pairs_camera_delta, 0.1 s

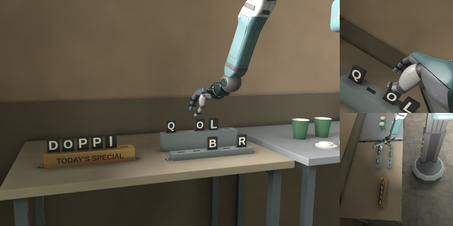R 102 -9 1377, -38 82 43, -27 -54 79, 34, tips 15 23 124, 21 71 125, 4 72 125. Base. Camera 1153, 0 -99 -14

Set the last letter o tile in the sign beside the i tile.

position x=-2 y=+0 z=-1 grip=+1 thumb thumb_x=+0 thumb_y=+0 thumb_z=+0 index index_x=+0 index_y=+0 index_z=+0 middle middle_x=+0 middle_y=+1 middle_z=+0 | base forward=-22 left=+0 turn_left=+0.0
